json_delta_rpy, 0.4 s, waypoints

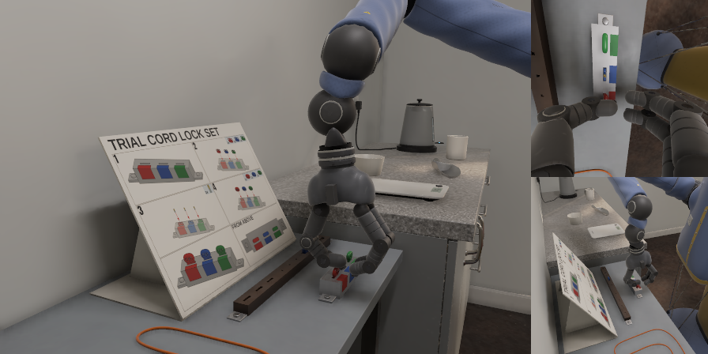R 432 190 43, -15 -4 -99, -95 -27 15, 9, tips 0 -14 153, 15 17 160, -15 17 160. Camera 47 806 334, 67 -72 -18, -73 -69 1

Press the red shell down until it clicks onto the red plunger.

{"arm": {"position": {"x": -1.6, "y": -0.6, "z": 0.9}, "rotation": {"roll": -0.4, "pitch": 0.8, "yaw": 0.0}, "grip": 0.12, "thumb": {"thumb_x": 0.0, "thumb_y": -10.3, "thumb_z": 10.4}, "index": {"index_x": 0.0, "index_y": 0.1, "index_z": -0.1}, "middle": {"middle_x": 0.0, "middle_y": 0.1, "middle_z": -0.1}}}
